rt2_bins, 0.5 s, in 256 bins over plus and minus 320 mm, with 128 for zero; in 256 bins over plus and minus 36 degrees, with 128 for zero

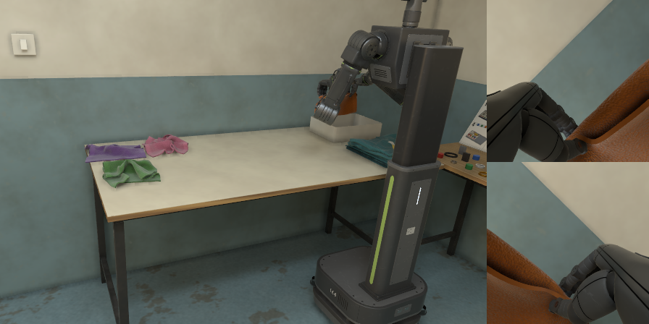R 482 -118 262, 37 0 -93, 93 0 37, 6, tips 16 25 105, 18 43 106, 7 42 108, -11 39 103, -23 40 92. L 481 52 261, 37 0 -93, -93 1 -37, 6, tips 15 -22 104, 17 -40 105, 7 -41 107, -11 -39 103, -24 -39 92. Base. Camera -1195 1366 658, 83 -43 -36, -44 -90 6

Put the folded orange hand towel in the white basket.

0 134 110 128 127 127 128 255 128 128 128 128 128 128 128 128 128 128 128 128 128 128 128 134 110 128 129 123 77 255 128 128 128 128 128 128 128 128 128 128 128 128 128 128 128 128 128 128
